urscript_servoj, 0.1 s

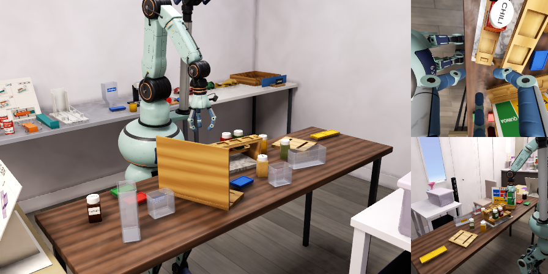R joints -10 -4 141 -2 35 39, 268 49 991, 2 0 -100, 89 -45 2, 57, tips 0 -36 146, 32 18 146, -32 18 146. Torso joints 282. Base. Camera 1535 -922 1470, -75 59 -31, 62 78 -2
servoj([-0.1795, -0.0759, 2.4615, -0.0433, 0.6091, 0.6791])
rq_move(153)
set_thumb([0.000, -0.036, 0.146])
set_index([0.032, 0.018, 0.146])
set_middle([-0.032, 0.018, 0.146])
set_torso([0.282])
set_base([0.000, 0.000, 0.0000])

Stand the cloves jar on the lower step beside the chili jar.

servoj([0.0163, -0.1193, 2.5037, -0.0075, 0.6136, 0.5693])
set_index([0.032, 0.019, 0.146])
